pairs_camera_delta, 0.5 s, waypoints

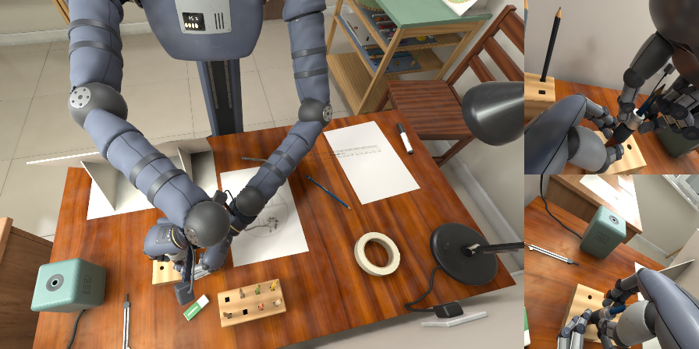R -198 181 567, -3 51 86, -100 -9 2, 14, tips 16 32 124, 23 61 125, 6 60 125, -10 43 56, -22 42 51. L -196 211 613, -91 32 28, -14 -85 50, 12, tips 15 -32 124, 24 -59 126, 6 -60 125, -10 -43 56, -22 -41 51. Base. Camera 708, 3 -51 -86

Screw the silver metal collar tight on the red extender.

R: position x=-1 y=-1 z=+0 rotation rx=+0.4 ry=-7.2 rz=-12.2 grip=+3 thumb thumb_x=+0 thumb_y=-2 thumb_z=+0 index index_x=+0 index_y=+2 index_z=+0 middle middle_x=+0 middle_y=+2 middle_z=+0 ring ring_x=+0 ring_y=+0 ring_z=+0 little little_x=+0 little_y=+0 little_z=+0 | L: position x=+0 y=+0 z=+0 rotation rx=+0.0 ry=-0.1 rz=+0.0 grip=-12 thumb thumb_x=+3 thumb_y=-19 thumb_z=-7 index index_x=-2 index_y=+12 index_z=-4 middle middle_x=+0 middle_y=+6 middle_z=-2 ring ring_x=+0 ring_y=+0 ring_z=+0 little little_x=+0 little_y=+0 little_z=+0 | base forward=+0 left=+0 turn_left=+0.0
